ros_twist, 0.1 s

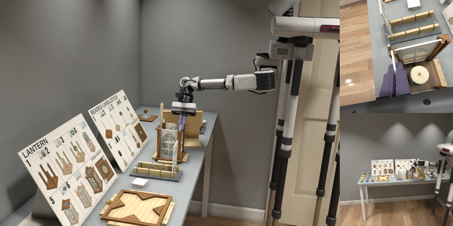R 612 423 154, -1 63 -77, 100 1 -1, 2. Base. Camera 332 1921 672, 21 -94 -28, -97 -23 3

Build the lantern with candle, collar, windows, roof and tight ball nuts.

twist: {linear: {x: -0.003, y: -0.003, z: -0.041}, angular: {x: 0.00, y: 0.00, z: 0.00}}
gripper: {position: 0.000}
cmd_vel: {linear: {x: 0.000, y: 0.000}, angular: {z: 0.00}}
